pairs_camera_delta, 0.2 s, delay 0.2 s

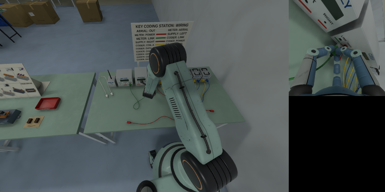R 64 -101 905, 13 -31 94, 91 -34 -24, 6, tips 0 -15 146, 2 2 141, -13 8 146. Base. Head -11 56. Camera 767, 0 -55 -83

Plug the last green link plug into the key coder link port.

position x=+14 y=-6 z=+23 rotation rx=+1.0 ry=-6.3 rz=-9.6 grip=-6 thumb thumb_x=-1 thumb_y=+14 thumb_z=-7 index index_x=-3 index_y=-2 index_z=-2 middle middle_x=+15 middle_y=-16 middle_z=-12 | base forward=+0 left=+0 turn_left=+0.0
